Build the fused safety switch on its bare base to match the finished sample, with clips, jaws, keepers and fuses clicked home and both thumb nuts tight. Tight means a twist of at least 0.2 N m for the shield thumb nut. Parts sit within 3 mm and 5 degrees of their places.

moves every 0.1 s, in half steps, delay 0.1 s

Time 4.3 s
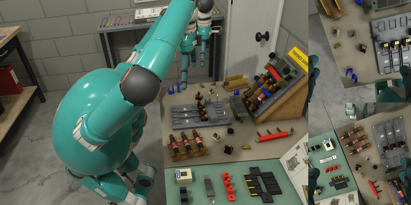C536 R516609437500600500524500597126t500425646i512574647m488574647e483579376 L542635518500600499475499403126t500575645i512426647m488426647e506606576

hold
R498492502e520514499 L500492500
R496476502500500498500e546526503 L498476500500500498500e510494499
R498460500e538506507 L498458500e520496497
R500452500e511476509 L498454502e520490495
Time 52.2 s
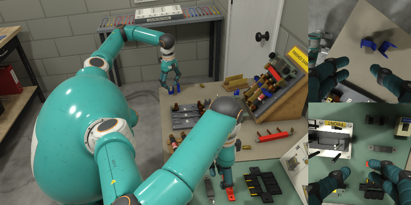C536 R529650362500600500482500598028t500477645i512522647m488522647e479606308 L502673526501600500583499556034t500526646i512475646m488475646e443618572

L502500518500492500500
L501500506
hold
hold
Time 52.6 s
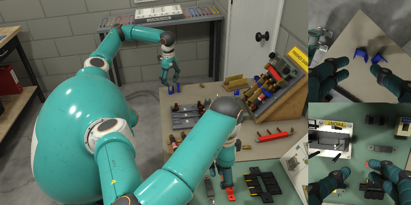C536 R529650362500600500482500598028t500477645i512522647m488522647e479606308 L502673531500600500578500563034t500526646i512475646m488475646e440618572

L501512498
L501522498
L501532498
L501534498
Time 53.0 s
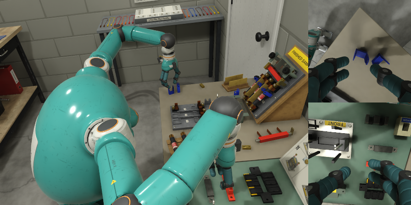C536 R529650362500600500482500598028t500477645i512522647m488522647e479606308 L503677531500600500578500563034t500526646i512475646m488475646e440619572

L500526500
L500514500
L499506502502500501500
hold
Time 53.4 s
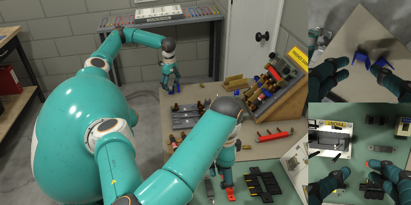C536 R529650362500600500482500598028t500477645i512522647m488522647e479606308 L503681531500600500578500563034t500526646i512475646m488475646e441621573

L500500500
Lt500495500i500504500m500504500
Li500505500
Lt500495500m500504500
Lt500495500i500505500m500504500
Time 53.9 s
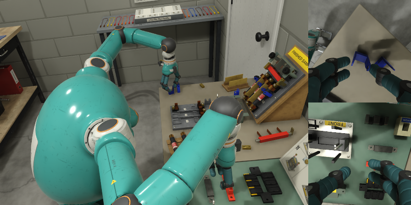C536 R529650362500600500482500598028t500477645i512522647m488522647e479606308 L503681531500600501578500563028t500522646i512478646m488478646e441621573

Lm500504500
Lt500498499i500502499m500501500
Lt500495498i500504498m500502499
hold
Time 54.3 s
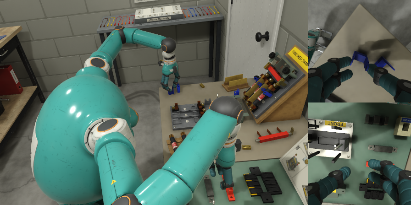C536 R529650362500600500482500598028t500477645i512522647m488522647e479606308 L503681531500600501578500563023t500520646i512479647m488481646e441621573

Lt500494498i500506498m500502499
hold
hold
L502484497500498500500
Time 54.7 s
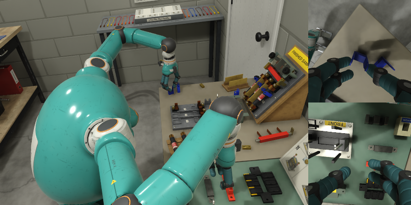C536 R529650362500600500482500598028t500477645i512522647m488522647e479606308 L503681531500600501578500563021t500519645i512479646m488483645e441621573

L507470490500492500500
L519464474500476500500
L529466457499460502500e549494484
L541472441499444502500e569494473
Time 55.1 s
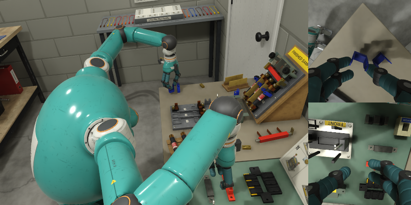C536 R529650362500600500482500598028t500477645i512522647m488522647e479606308 L504676529500600501573500569020t500518645i512479646m488483645e444620572

L546478430500434500500
L547486425500432500500
L548488426500430500500
L550492425499428502500
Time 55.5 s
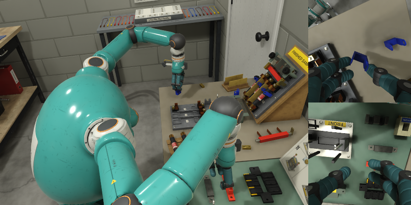C536 R530650362500600500482500598028t500477645i512522647m488522647e479606308 L514671514499600500535501594020t500518645i512479646m488483645e460620565

L548496426499430502500
L543502434500438500500
L535504444500446500500e545494458
L527506460500460500500
